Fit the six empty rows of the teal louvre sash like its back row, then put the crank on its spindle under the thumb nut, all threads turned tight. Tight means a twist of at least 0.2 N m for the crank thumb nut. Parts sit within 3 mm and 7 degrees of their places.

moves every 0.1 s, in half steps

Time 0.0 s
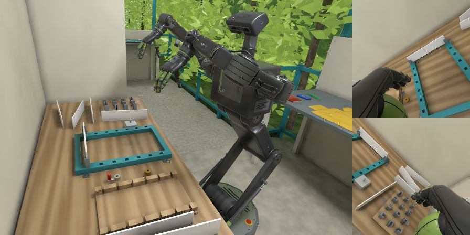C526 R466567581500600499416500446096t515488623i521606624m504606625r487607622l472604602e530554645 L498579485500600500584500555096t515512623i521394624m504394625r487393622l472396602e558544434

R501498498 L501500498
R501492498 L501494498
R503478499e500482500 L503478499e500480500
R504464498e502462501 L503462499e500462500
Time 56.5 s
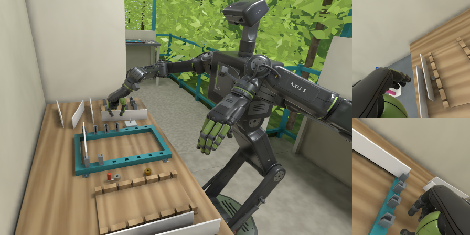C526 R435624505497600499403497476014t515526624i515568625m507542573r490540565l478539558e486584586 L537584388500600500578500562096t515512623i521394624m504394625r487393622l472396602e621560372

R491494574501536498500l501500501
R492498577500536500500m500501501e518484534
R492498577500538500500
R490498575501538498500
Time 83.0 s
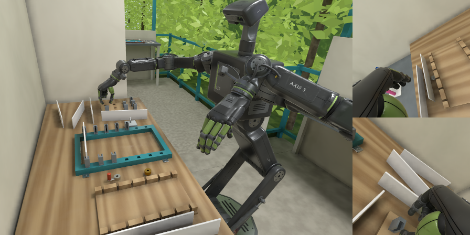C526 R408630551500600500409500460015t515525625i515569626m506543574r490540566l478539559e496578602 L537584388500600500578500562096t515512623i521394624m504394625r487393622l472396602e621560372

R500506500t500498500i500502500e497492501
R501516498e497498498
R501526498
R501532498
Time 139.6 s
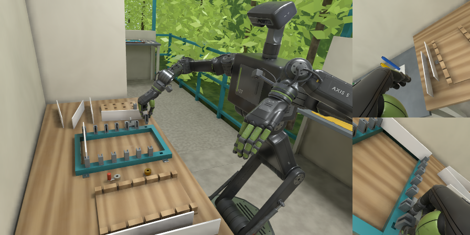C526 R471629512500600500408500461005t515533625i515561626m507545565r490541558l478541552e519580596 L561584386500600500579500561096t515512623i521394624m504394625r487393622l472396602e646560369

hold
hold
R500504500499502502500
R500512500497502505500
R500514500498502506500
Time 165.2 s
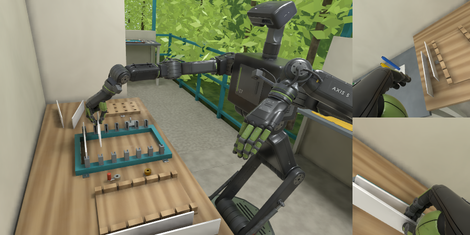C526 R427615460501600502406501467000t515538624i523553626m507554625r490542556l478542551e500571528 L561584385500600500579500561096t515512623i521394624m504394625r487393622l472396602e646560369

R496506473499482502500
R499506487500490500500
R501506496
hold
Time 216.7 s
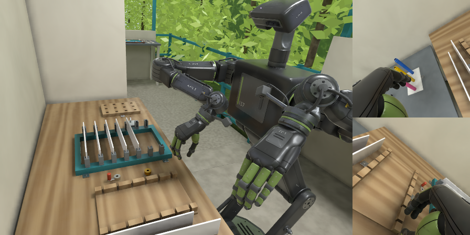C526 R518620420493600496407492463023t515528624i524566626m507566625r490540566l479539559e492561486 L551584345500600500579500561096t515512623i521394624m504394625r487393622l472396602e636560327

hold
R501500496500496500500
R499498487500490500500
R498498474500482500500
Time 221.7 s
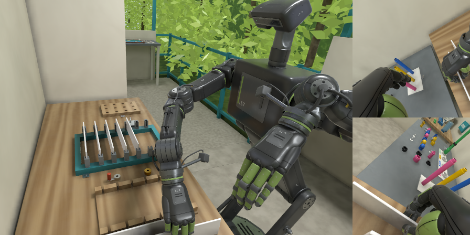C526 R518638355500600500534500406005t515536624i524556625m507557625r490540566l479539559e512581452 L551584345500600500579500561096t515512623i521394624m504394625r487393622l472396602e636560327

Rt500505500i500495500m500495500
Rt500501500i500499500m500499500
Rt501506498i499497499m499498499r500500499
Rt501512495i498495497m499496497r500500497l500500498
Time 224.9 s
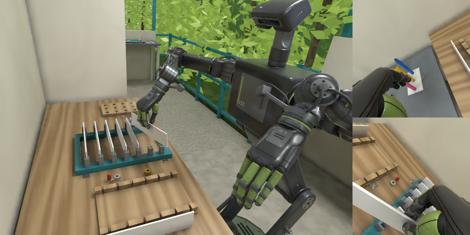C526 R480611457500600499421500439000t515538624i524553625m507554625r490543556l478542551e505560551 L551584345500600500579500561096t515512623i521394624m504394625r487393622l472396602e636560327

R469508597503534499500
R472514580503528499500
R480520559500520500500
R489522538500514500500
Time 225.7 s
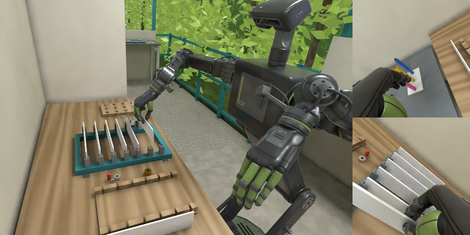C526 R473617478500600500408500460000t515538624i524553625m507554625r490543556l478542551e516562563 L551584345500600500579500561096t515512623i521394624m504394625r487393622l472396602e636560327

hold
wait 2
R499498497
hold
hold
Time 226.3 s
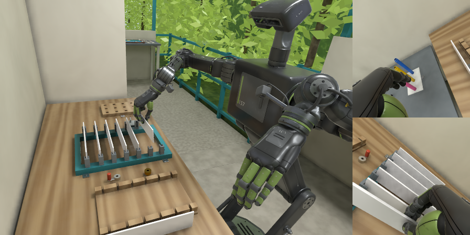C526 R473617477500600500408500460000t515538624i524553625m507554625r490543556l478542551e515562563 L551584345500600500579500561096t515512623i521394624m504394625r487393622l472396602e636560327

hold
Ri499493498m499492496r500498501
hold
hold
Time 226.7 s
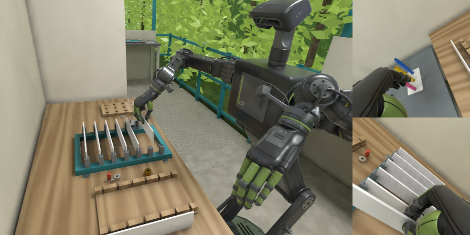C526 R473617477500600500408500460000t515538624i524553626m507554625r490541557l478541551e515562563 L551584345500600500579500561096t515512623i521394624m504394625r487393622l472396602e636560327

Rr500498501
hold
hold
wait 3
R500502500502504504500
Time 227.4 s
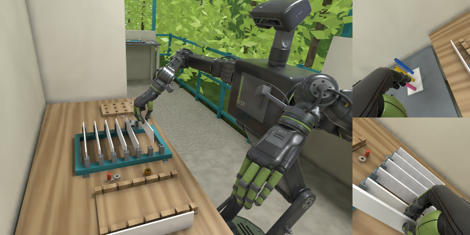C526 R473617477500600500408500461000t515538624i524553626m507554625r490539558l478541551e515562563 L551584345500600500579500561096t515512623i521394624m504394625r487393622l472396602e636560327

R497506501503506509500
R497508501502506511500
R497508501502506511500
R500510500
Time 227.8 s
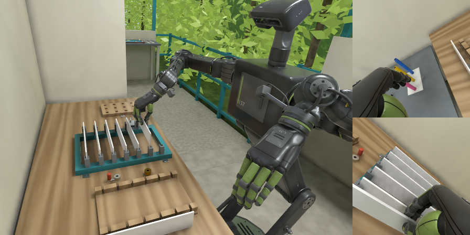C526 R472619477492600502407493465000t515538624i524553626m507554625r490539558l478541551e514563561 L551584345500600500579500561096t515512623i521394624m504394625r487393622l472396602e636560327

R500512500
R502514501
R502512501
R502508497
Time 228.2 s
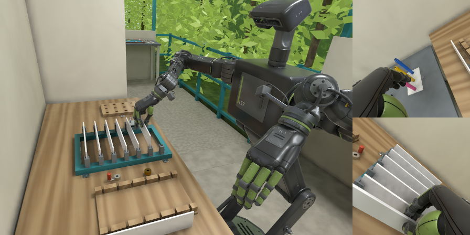C526 R472622477492600502407493465000t515538624i524553626m507554625r490539558l478541551e514564561 L551584345500600500579500561096t515512623i521394624m504394625r487393622l472396602e636560327

R503504492
hold
R502502497
R502508501497500501500
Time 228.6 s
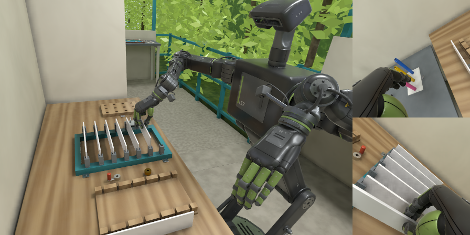C526 R472623476492600501407493465000t515538624i524553626m507554625r490539558l478541551e513565560 L551584345500600500579500561096t515512623i521394624m504394625r487393622l472396602e636560327

R501516503496500499500
R499522504495500497500
R499524504495500497500
R498524506496500499500
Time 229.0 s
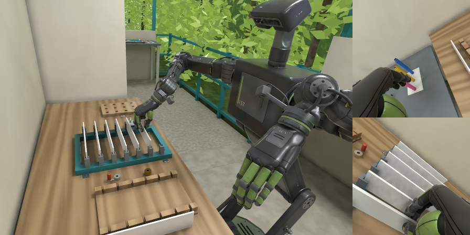C526 R472628476494600498407493465000t515538624i524553626m507554625r490539558l478541551e514566561 L551584345500600500579500561096t515512623i521394624m504394625r487393622l472396602e636560327

R498522506496502499500
R499514504
hold
hold
Rt501507498i499497499m499496498r500499500
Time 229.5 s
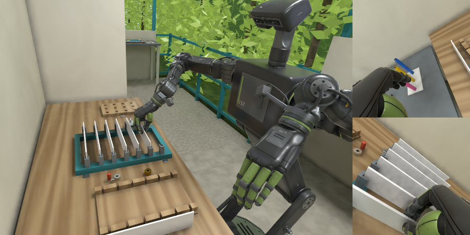C526 R472630477494600496406493466000t515538624i524553626m507554625r490539558l478541551e515567562 L551584345500600500579500561096t515512623i521394624m504394625r487393622l472396602e636560327

Rt500499500i500499500m500499500r500500501
Rt500498500i500502500m500502500r500501500
Rt500496500i500504500m500504500r500501500
Rt500491500i500513500m500512500r500500502l500499501
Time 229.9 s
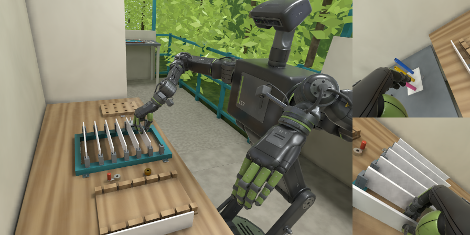C526 R472631477494600496406493466006t515535624i524556626m507557625r490540558l478541551e515567562 L551584345500600500579500561096t515512623i521394624m504394625r487393622l472396602e636560327

Rt500490500i499513500r500500504l500499504
Rt500494500i499509500r500499504l500499503
Ri499503500m499502500r500501505l501498503
Rt500501500l501499504
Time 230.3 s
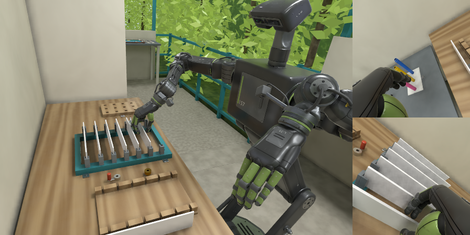C526 R472631477494600496406493466024t515527624i523567626m507566626r490539563l478539555e515567562 L551584345500600500579500561096t515512623i521394624m504394625r487393622l472396602e636560327

Rr500501503l501499504
R501496498r500500502
R501492498l500500502
R501480498500498500500r500500501
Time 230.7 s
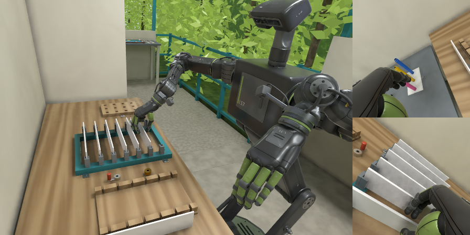C526 R472630477494600496406493466023t515528624i523566626m506566626r490540566l479539559e515567562 L551584345500600500579500561096t515512623i521394624m504394625r487393622l472396602e636560327

R501464498
R502456489500496500500
R505454475500490500500e487480491
R510460453500482500500
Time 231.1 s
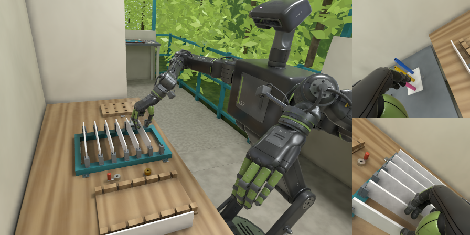C526 R472620473494600496409493460023t515528624i523566626m506566626r490540566l479539560e514564561 L551584345500600500579500561096t515512623i521394624m504394625r487393622l472396602e636560327

R515472435501474498500
R517484417501468498500
R518494409500464500500
R521498404500462500500
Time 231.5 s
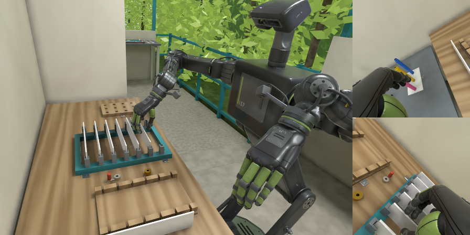C526 R477618455496600496421494439023t515528624i523566626m506566626r490540566l479539560e505563551 L551584345500600500579500561096t515512623i521394624m504394625r487393622l472396602e636560327

R521500404501462498500e454492428 Le498500499
R521500404501462498500e458490423
R519498404500464500500e463494427
R520498405498464499500e469496421
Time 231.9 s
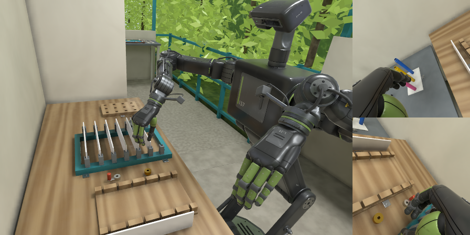C526 R482617433498600497442496419023t515528624i523566626m506566626r490540566l479539560e496561535 L551584345500600500579500561096t515512623i521394624m504394625r487393622l472396602e636560327

R521498404498462499500
R521500404500462500500
R521498404500462500500
R520498405500462500500
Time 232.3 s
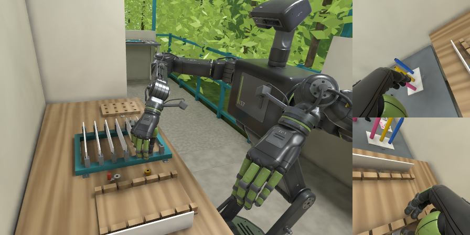C526 R487618412499600497467497405023t515528624i523566626m506566626r490540566l479539560e490561516 L551584345500600500579500561096t515512623i521394624m504394625r487393622l472396602e636560327

R520498405500464500500e494500409
R521498404500464500500e499500405
R520496405499462502500
R520496405499462502500
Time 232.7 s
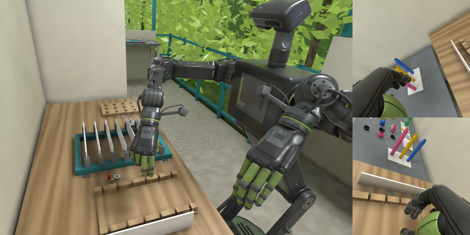C526 R492617390500600498495498400023t515528624i523566626m506566626r490540566l479539560e490562495 L551584345500600500579500561096t515512623i521394624m504394625r487393622l472396602e636560327

R520500405501462503500
R520500405501462503500
R519500407499462502500
R518508416500466500500
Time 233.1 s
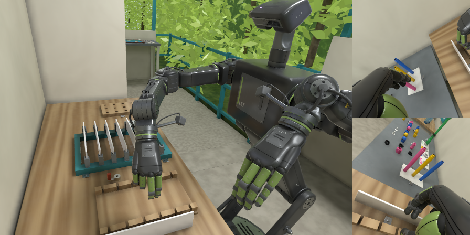C526 R497618369500600500524500403023t515528624i523566626m506566626r490540566l479539560e497568471 L551584345500600500579500561096t515512623i521394624m504394625r487393622l472396602e636560327

R515522428499472502500
R511532447499480502500
R506540470499488502500
R502540487499494502500
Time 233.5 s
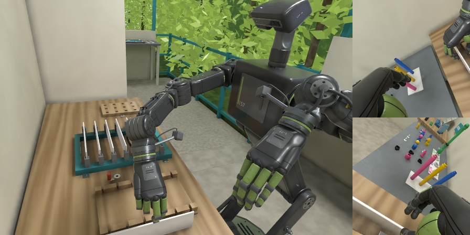C526 R499626359500600500537500407023t515528624i523566626m506566626r490540566l479539560e509573453 L551584345500600500579500561096t515512623i521394624m504394625r487393622l472396602e636560327

R498530496
R499518502
hold
hold
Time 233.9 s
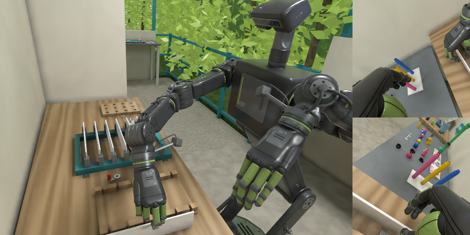C526 R499629359500600500537500407023t515528624i523566626m506566626r490540566l479539560e511576452 L551584345500600500579500561096t515512623i521394624m504394625r487393622l472396602e636560327

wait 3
R499498504
hold
hold
R502498504
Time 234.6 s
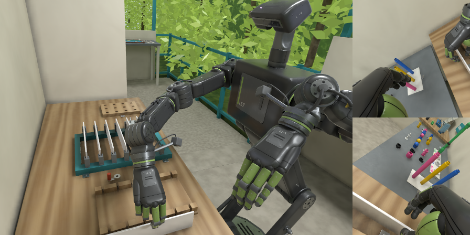C526 R499629359500600500537500407023t515528624i523566626m506566626r490540566l479539560e510576452 L551584345500600500579500561096t515512623i521394624m504394625r487393622l472396602e636560327

hold
R501500503
R502506501500498500500
R503516502
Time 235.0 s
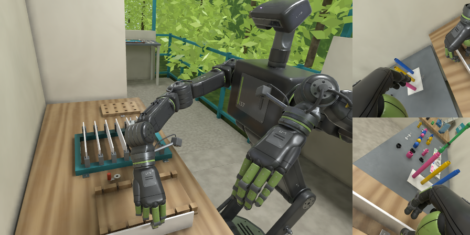C526 R499630359500600500538500407023t515528624i523566626m506566626r490540566l479539560e511576452 L551584345500600500579500561096t515512623i521394624m504394625r487393622l472396602e636560327

R503526502500498500500
R502534504
R502530504
R502520501
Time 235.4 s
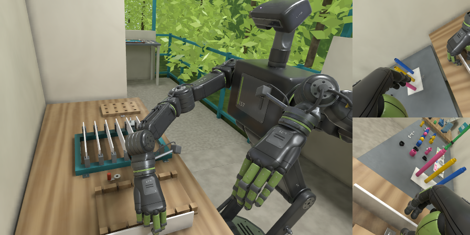C526 R499636359500600500538500408023t515528624i523566626m506566626r490540566l479539560e512580451 L551584345500600500579500561096t515512623i521394624m504394625r487393622l472396602e636560327

R502508501
hold
hold
hold
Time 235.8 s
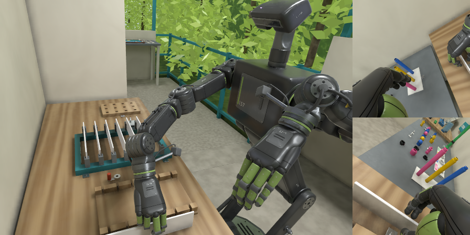C526 R499638359500600500538500408023t515528624i523566626m506566626r490540566l479539560e513580451 L551584345500600500579500561096t515512623i521394624m504394625r487393622l472396602e636560327

Rt500505500i500493500m500495500
hold
Rt500505500i500493499m500494500
Rt500505500i500493499m500494500
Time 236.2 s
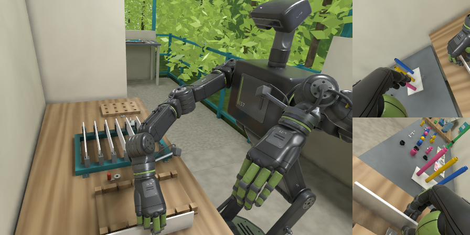C526 R499638359500600500538500408011t515533624i523559626m506560626r490540566l479539560e513580451 L551584345500600500579500561096t515512623i521394624m504394625r487393622l472396602e636560327

Rt500504500i500494500m500494500
Rt500505500i500495500m500494500
Rt500505500i500495500m500494500
Rt500503500i500498500m500495500
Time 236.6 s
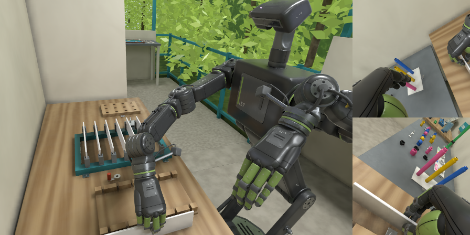C526 R499637359500600500538500408002t515537625i524554626m506554626r490540566l479539560e513580451 L551584345500600500579500561096t515512623i521394624m504394625r487393622l472396602e636560327

Rt500505498i499497499m500498498r500500499
R501500503t501511496i499495498m500496497r500500497l500500498
R501498503t502516494i498493497m499495496l501500497
R501492503t502514495r500500497e496488499
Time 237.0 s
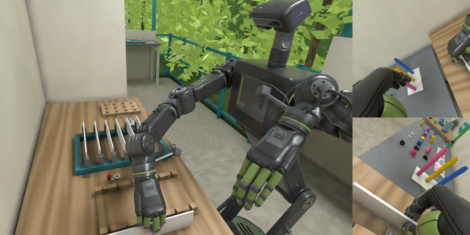C526 R499637359500600500538500408000t515538624i523553626m506554625r490540563l479539557e513580451 L551584345500600500579500561096t515512623i521394624m504394625r487393622l472396602e636560327

R501482503t501515495i498492497m499493497r500500497l501501497
R501464503r500500497
R502448501t502514495r500500497l500500498
R501426503r500500497l500500498
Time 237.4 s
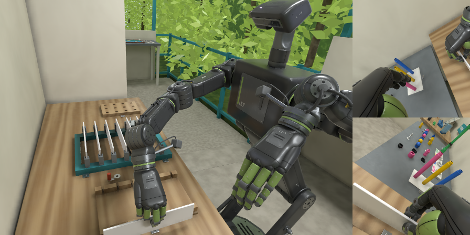C526 R499629359500600500538500408000t515538624i523553626m506554626r490540560l479540555e511576452 L551584345500600500579500561096t515512623i521394624m504394625r487393622l472396602e636560327

R501414506500498500500
R499418519500494500500m500493496r500501498l500501498
R497432537500488500500
R491454559500480500500
